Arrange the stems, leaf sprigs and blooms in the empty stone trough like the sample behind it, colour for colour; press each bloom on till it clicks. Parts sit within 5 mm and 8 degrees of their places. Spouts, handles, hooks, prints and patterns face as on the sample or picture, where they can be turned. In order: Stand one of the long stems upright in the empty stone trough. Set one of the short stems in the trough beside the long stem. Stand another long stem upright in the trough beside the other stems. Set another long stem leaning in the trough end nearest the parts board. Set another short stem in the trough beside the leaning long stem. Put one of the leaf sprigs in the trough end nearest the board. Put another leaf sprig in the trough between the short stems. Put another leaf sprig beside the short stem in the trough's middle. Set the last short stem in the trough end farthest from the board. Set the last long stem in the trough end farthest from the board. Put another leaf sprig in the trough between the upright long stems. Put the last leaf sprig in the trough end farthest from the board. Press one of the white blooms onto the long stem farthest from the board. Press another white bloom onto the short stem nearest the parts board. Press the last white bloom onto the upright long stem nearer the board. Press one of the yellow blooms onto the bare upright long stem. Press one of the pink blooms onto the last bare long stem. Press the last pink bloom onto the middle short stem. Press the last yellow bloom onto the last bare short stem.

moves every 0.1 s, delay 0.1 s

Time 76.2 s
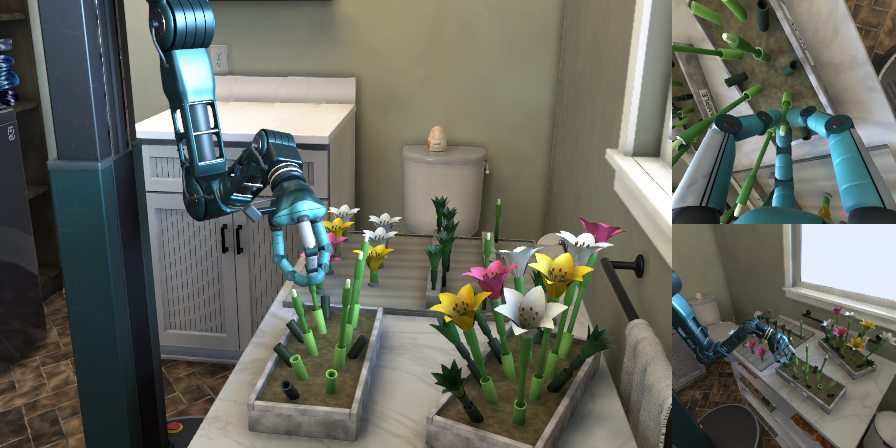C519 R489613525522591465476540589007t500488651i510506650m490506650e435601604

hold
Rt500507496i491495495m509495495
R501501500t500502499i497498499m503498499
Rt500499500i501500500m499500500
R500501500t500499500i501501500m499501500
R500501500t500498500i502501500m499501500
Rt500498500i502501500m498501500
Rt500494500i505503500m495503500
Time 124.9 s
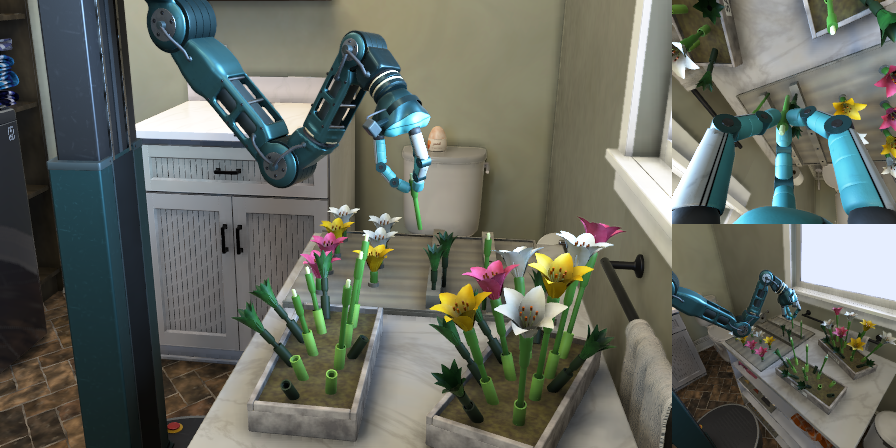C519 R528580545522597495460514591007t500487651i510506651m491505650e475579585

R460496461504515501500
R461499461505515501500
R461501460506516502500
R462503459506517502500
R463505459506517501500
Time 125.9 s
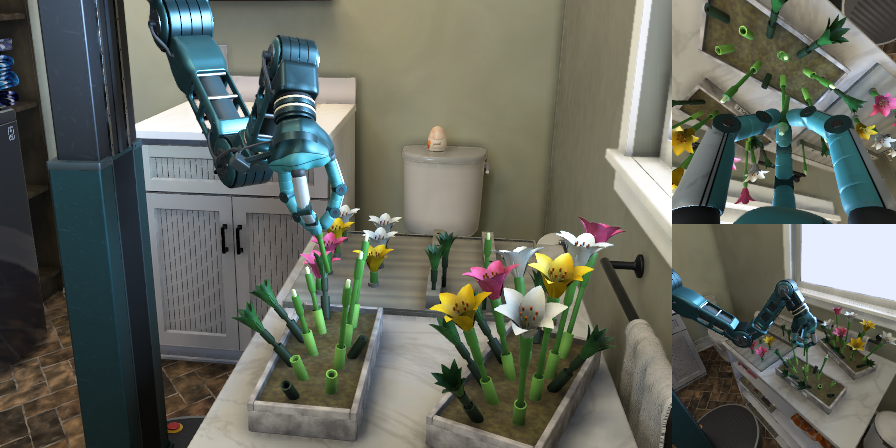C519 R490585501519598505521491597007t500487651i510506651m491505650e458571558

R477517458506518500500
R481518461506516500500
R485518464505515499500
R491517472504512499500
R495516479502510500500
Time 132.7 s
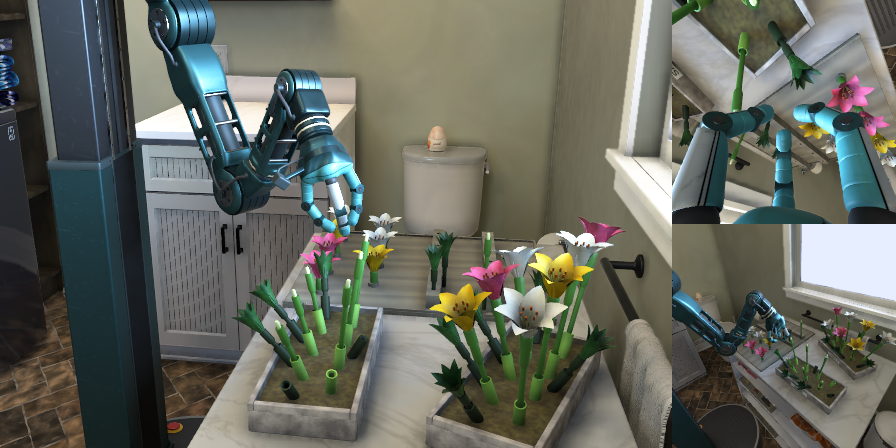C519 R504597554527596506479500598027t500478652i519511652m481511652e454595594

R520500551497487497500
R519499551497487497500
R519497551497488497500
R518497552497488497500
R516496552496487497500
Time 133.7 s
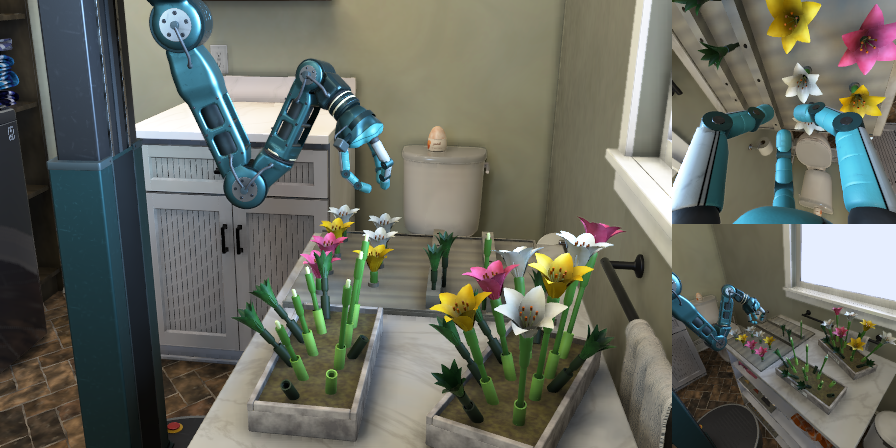C519 R521593610536593507437518576027t500478652i519511652m481511652e454598619

R504489552496485495500
R502489552496484495500
R500488553497484495500
R498487553497483495500
R496486552497483496500
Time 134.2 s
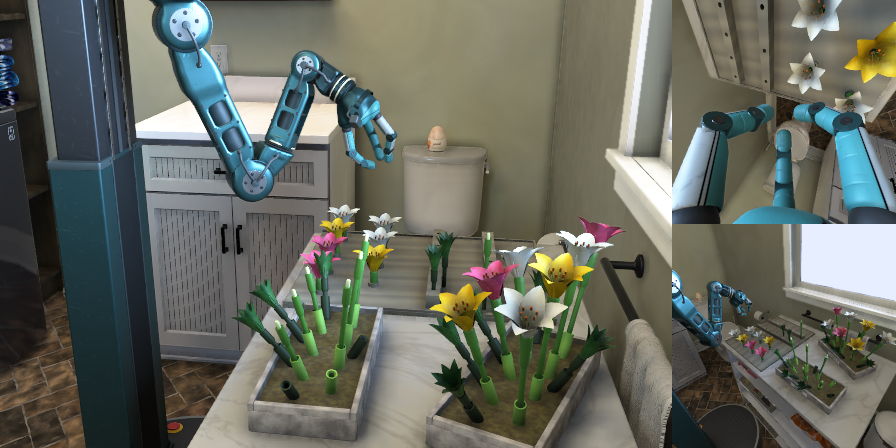C519 R523587639542590511421530553027t500478652i519511652m481511652e454597630

R494486551497482495500
R492486549496482495500
R491487544497484496500
R492488539498486496500
R493490531498488497500
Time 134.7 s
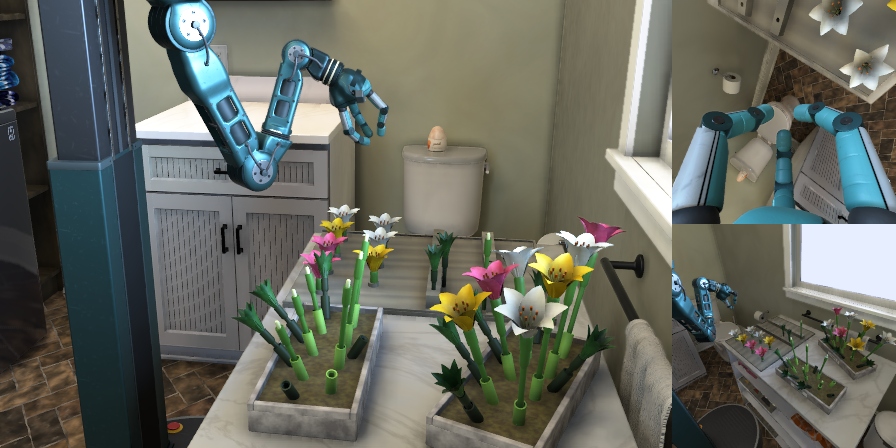C519 R519580665545588518412540525027t500478652i519511652m481511652e454594640

R494493523498490498500
R496495516499493499500
R498497509500496499500
R499499504
hold
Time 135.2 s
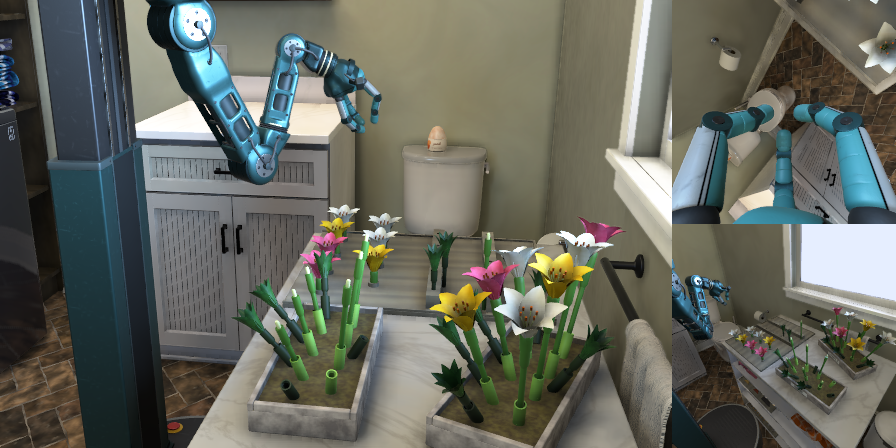C519 R516577674545587522411543511027t500478652i519511652m481511652e453593643

hold
hold
B500500498
B500500494
B500500487
B500500480
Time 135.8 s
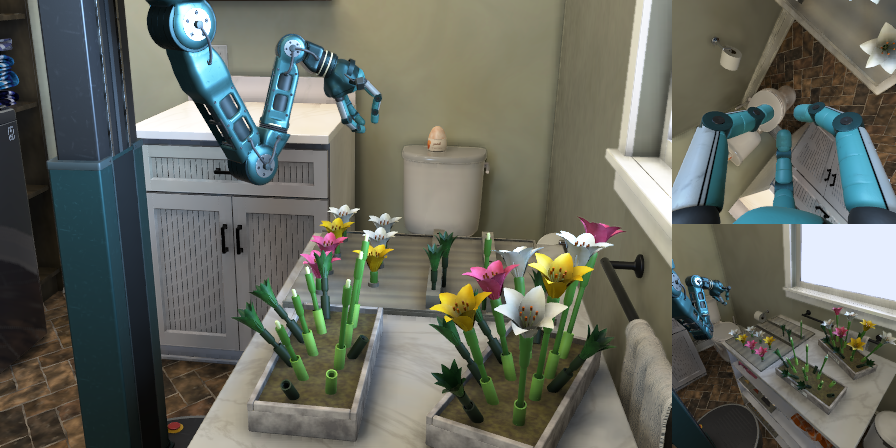C519 R517577673545587521411543513027t500478652i519511652m481511652e454593643

R500500499 B500500473
B500500467
R500500499 B500500461
B500500456
B500500450
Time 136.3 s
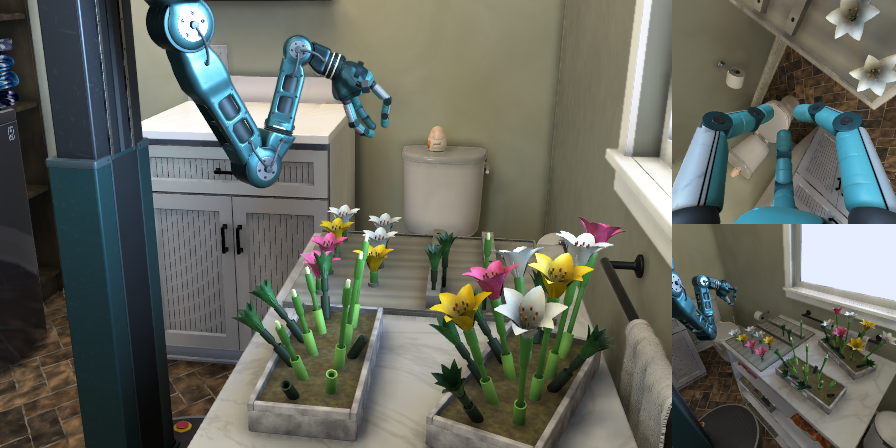C519 R523577658548587515413543525027t500478652i519511652m481511652e457593636

R500500499 B500500444
B500500439
B500500435
B500500431
B500500427
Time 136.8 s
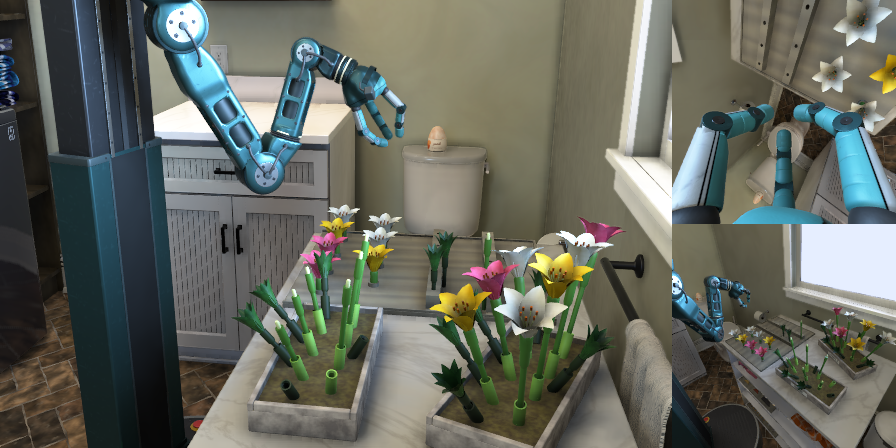C519 R529577629550587504421543544027t500478652i519511652m481511652e459593624

B500500423
B500500420
R500500499 B500500418
B500500416
B500500415
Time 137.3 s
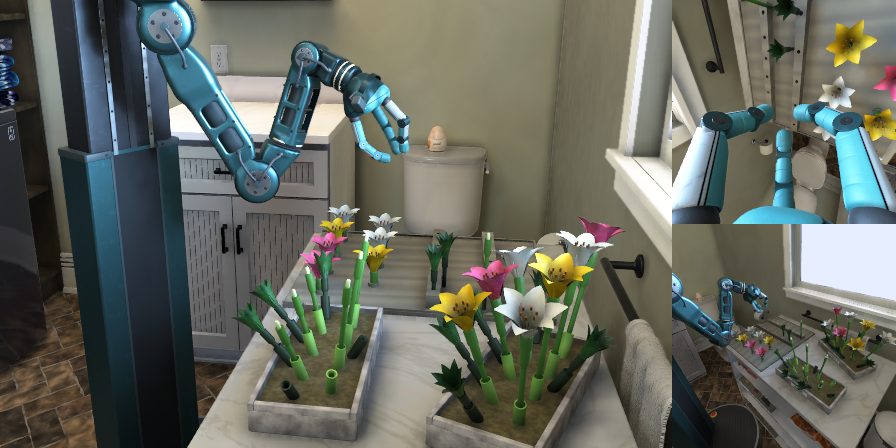C519 R527577592549587489438543565027t500478652i519511652m481511652e458593607

B500500414
B500500414
B500500414
B500500415
B500500416
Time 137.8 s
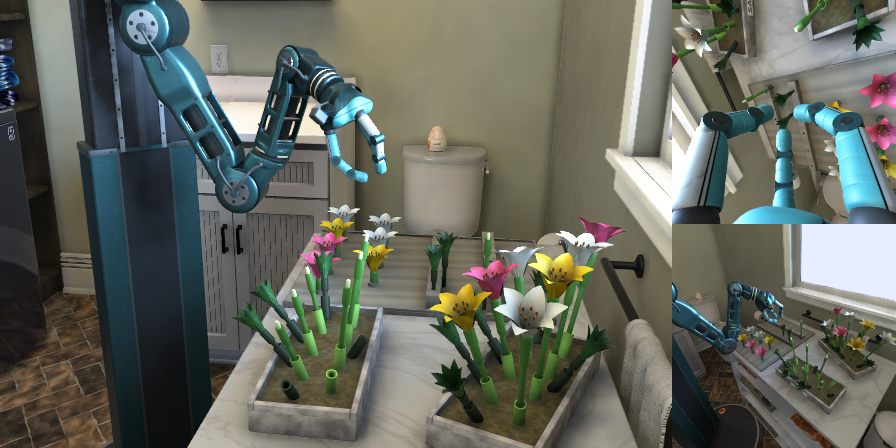C519 R512577555543587474461543581027t500478652i519511652m481511652e452593591

B500500418
B500500421
B500500424
B500500427
B500500430
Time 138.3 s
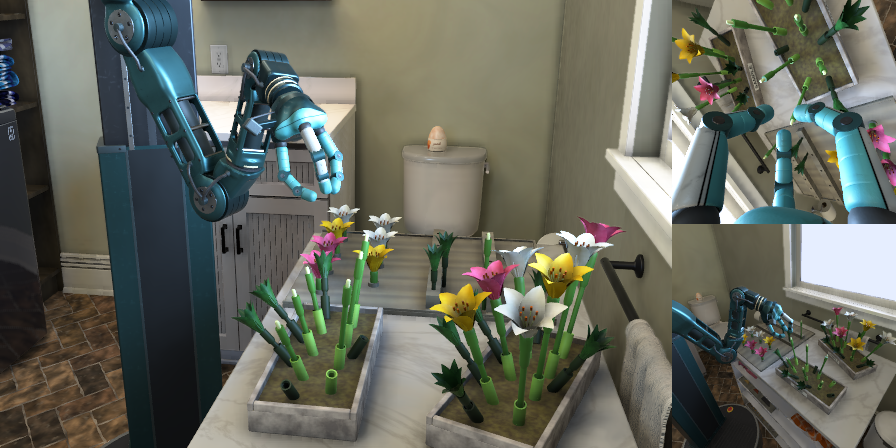C519 R489577526534587463487543589027t500478652i519511652m481511652e442593578

B500500435
B500500440
B500500445
R501499501 B500500450
B500500456
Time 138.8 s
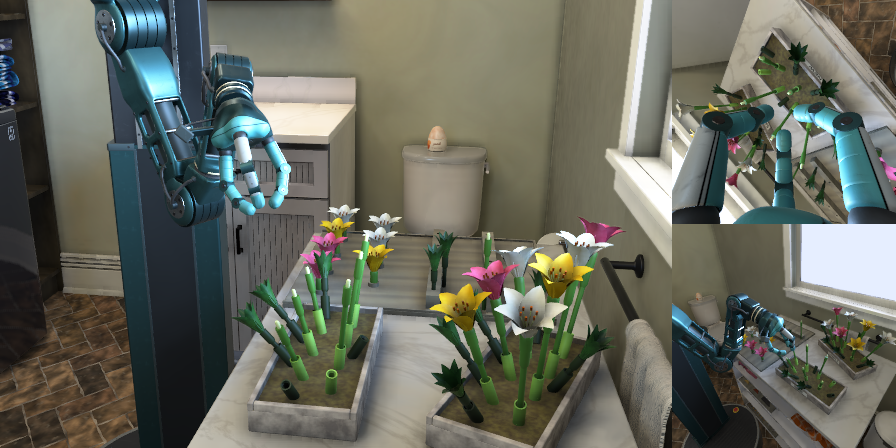C519 R467577510525587457506543590027t500478652i519511652m481511652e433593571

B500500462
B500500468
B500500475
B500500482
R501500500 B500500488
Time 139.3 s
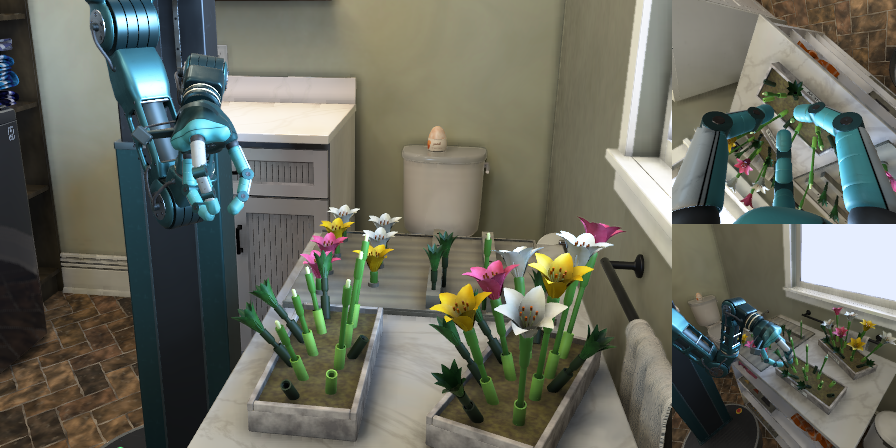C519 R455576504520587454516543589027t500478652i519511652m481511652e428593568

B500500494
B506500498
B518500500
B533500500
B546500500
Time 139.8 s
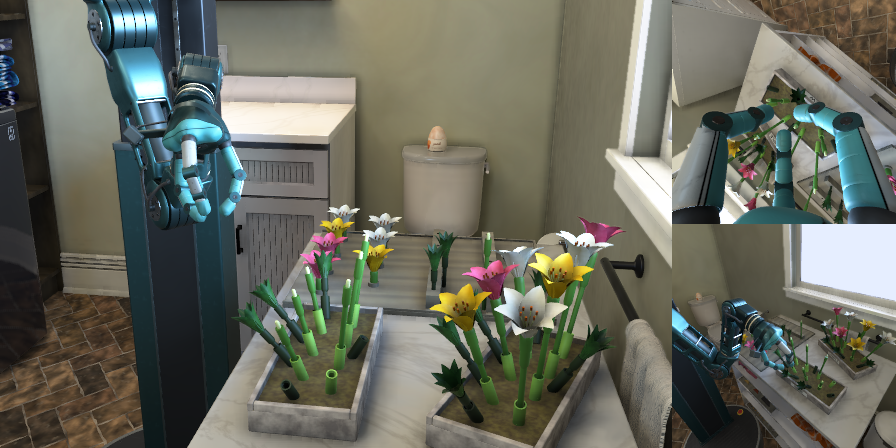C519 R453576498519586453517544588027t500478652i519511652m481511652e426593561

R499503494 B555500500
B559500499
B559500499
B554500499
B545500500
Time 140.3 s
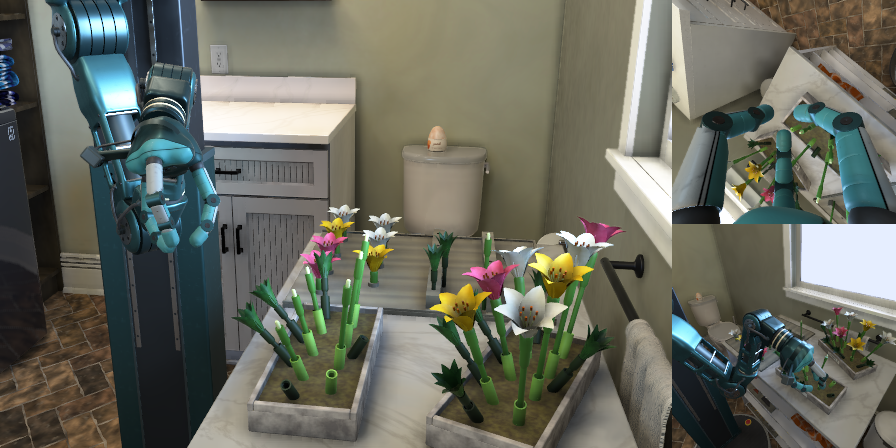C519 R448577466519587454518543588027t500478652i519511652m481511652e421593531

B532500500
B518500500
B505500502
B499500509
B499500519
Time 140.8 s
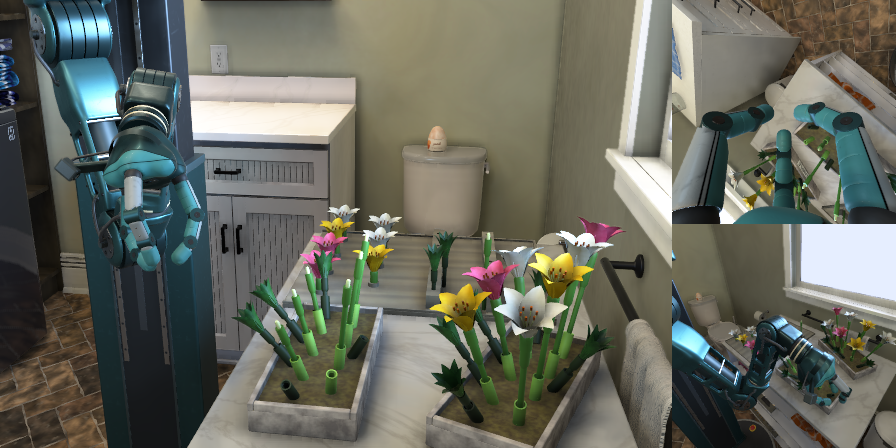C519 R447577458520587454517543589027t500478652i519511652m481511652e420593523

B500500530
B500500540
R501501498 B500500549
B500500557
B500500564
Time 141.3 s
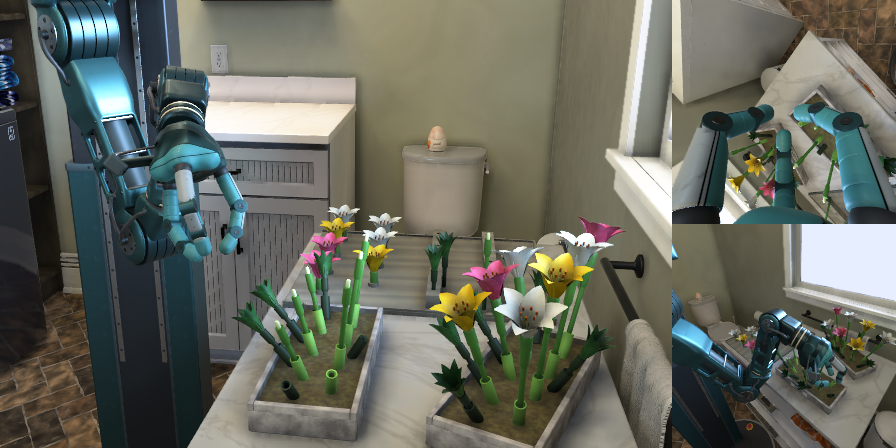C519 R464577467527587458503543590027t500478652i519511652m481511652e427593527

B500500569
R500500500 B500500574
B500500577
R500500500500499500500 B500500580
B500500581
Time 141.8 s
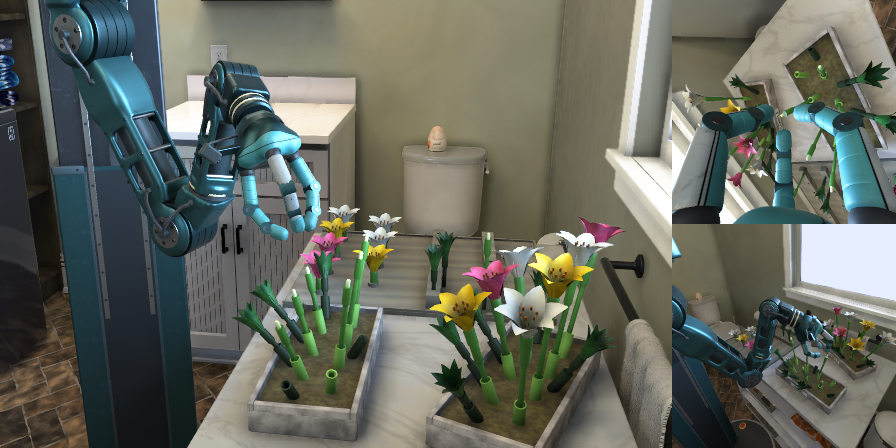C519 R491577490537587467478543587027t500478652i519511652m481511652e439593537

R500500501 B500500582
B500500580
B500500577
B500500572
B500500567
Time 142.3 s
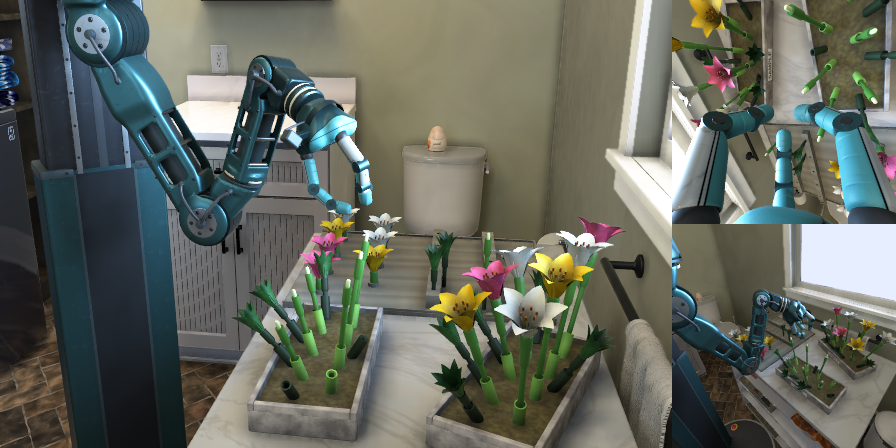C519 R511577521545587479453543577027t500478652i519511652m481511652e447593551

B500500560
B500500553
B500500545
R499500499 B500500536
B500500525
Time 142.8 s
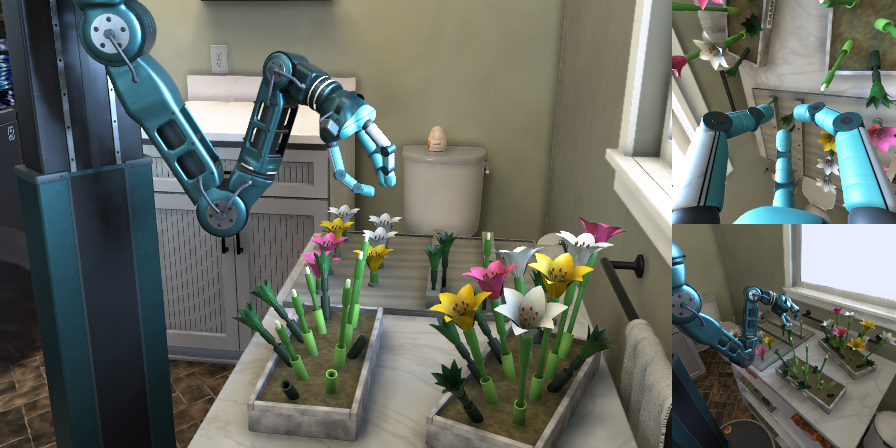C519 R518577543549587488439543567027t500478652i519511652m481511652e450593560

R500500499500501500500 B500500515
R500500498
hold
hold
hold
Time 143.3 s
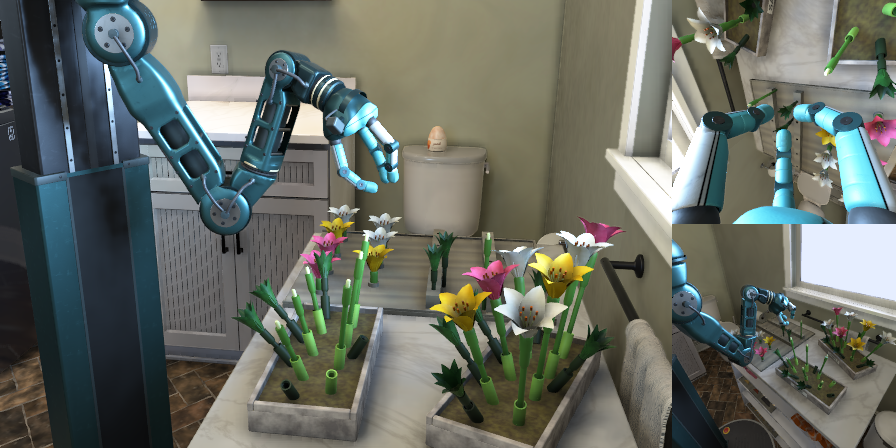C519 R519577546549587489438543566027t500478652i519511652m481511652e451593562

hold
R501500500
R504501501500499501500
R509502501500499502500
R517505502501498505500
R526508504501496508500
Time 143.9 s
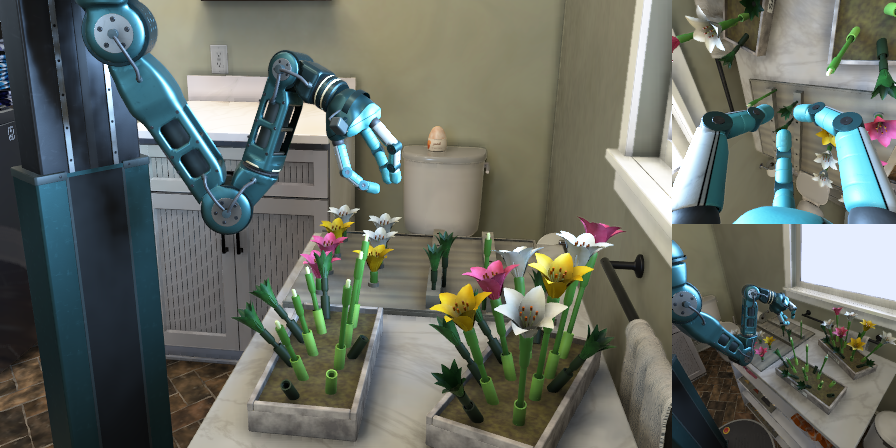C519 R522577546547588489436542565027t500478652i519511652m481511652e454592561

R535512505501495510500
R542514506501494512500
R545516507501493514500
R547516507502492514500
R547516507502492514500
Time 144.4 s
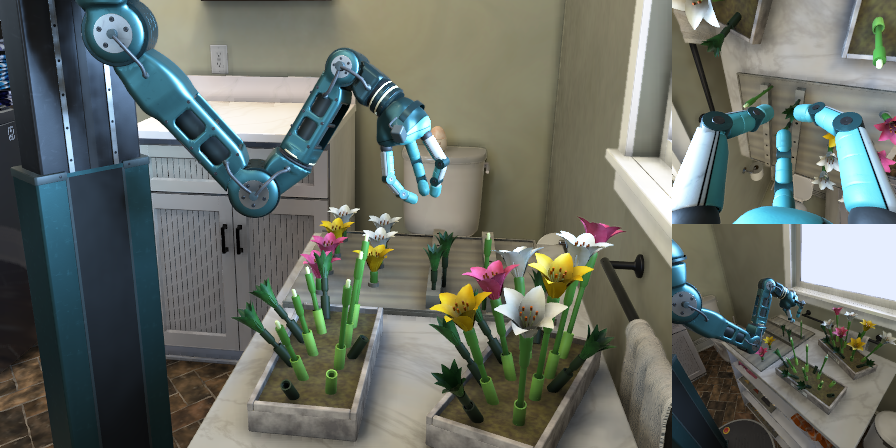C519 R542585549527596495422524558027t500478652i519511652m481511652e470580561

R546515507502493513500
R541514506501494512500
R536512505501495510500
R528511505501496507500
R521510504501497504500
